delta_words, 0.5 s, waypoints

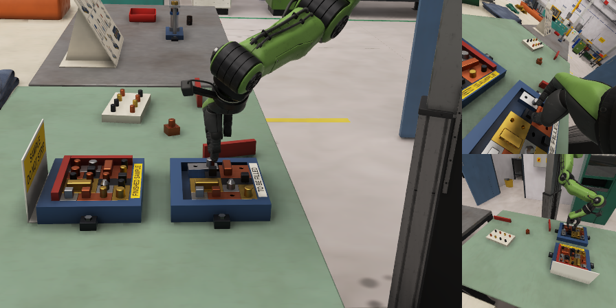R -17 474 1125, -2 100 1, -17 -2 99, 8, tips 15 30 124, 15 64 126, 7 43 72, -10 40 65. Base. Camera 558, 1 39 92, 100 -4 0

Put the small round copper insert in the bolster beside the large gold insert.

R up 1 away 1 tipaway 0 close 1t500500500i500500500m500501502r500500501 B500500500
